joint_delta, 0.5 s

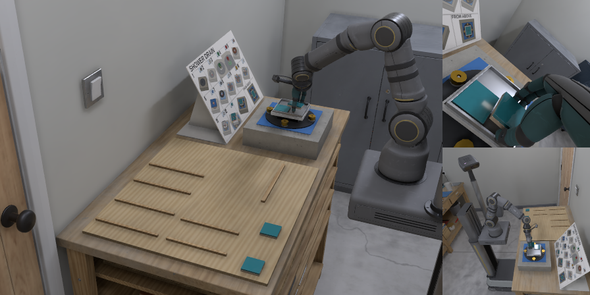R joints 8 14 -9 116 -50 46 114, 432 -213 135, 12 -3 -99, -5 -100 3, 41, tips 12 12 105, 17 65 105, 3 65 105. Torso joints 584. Base. Camera 79 1462 947, 30 -81 -50, -93 -36 2

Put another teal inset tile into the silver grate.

R491506495512474490537485t500506500i500495500m500497500 B500500500
